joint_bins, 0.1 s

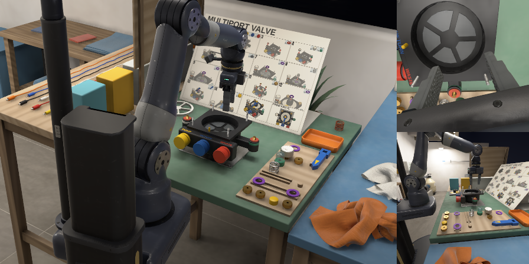R joints 13 28 81 0 72 -106, 500 -104 162, 0 0 -100, 100 4 0, 60. Torso joints 479. Base. Camera -966 -470 870, 84 27 -48, 32 -95 4

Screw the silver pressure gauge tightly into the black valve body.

139 132 123 127 129 108 138 128 128 128 128
